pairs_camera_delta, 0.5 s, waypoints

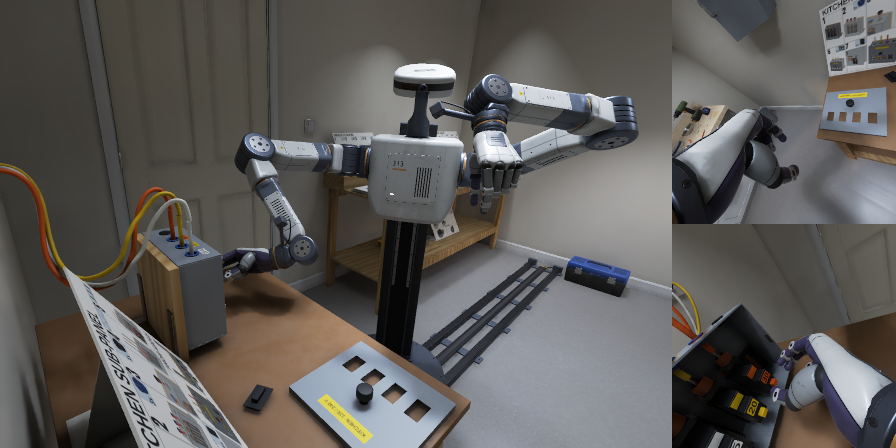R -292 128 834, -70 50 -51, -68 -25 69, 33, tips 14 23 124, 23 71 126, 6 71 125, -10 40 62, -22 40 55. L 278 -40 653, -4 95 32, 7 -31 95, 26, tips 15 -19 125, 15 -75 125, 6 -43 74, -10 -40 66, -22 -39 59. Base. Camera 497, 4 -95 -32

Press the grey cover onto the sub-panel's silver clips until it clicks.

R: position x=+4 y=-4 z=+2 rotation rx=+0.3 ry=-0.4 rz=-0.2 grip=-1 thumb thumb_x=+0 thumb_y=+0 thumb_z=+0 index index_x=+0 index_y=+0 index_z=+0 middle middle_x=+0 middle_y=+0 middle_z=+0 ring ring_x=+0 ring_y=+0 ring_z=+3 little little_x=+1 little_y=-1 little_z=+4 | L: position x=+0 y=+0 z=+0 grip=+1 thumb thumb_x=+0 thumb_y=+0 thumb_z=+0 index index_x=+0 index_y=+0 index_z=+0 middle middle_x=+0 middle_y=+0 middle_z=+0 ring ring_x=+0 ring_y=+0 ring_z=+0 little little_x=+0 little_y=+0 little_z=+0 | base forward=+0 left=+0 turn_left=+0.0
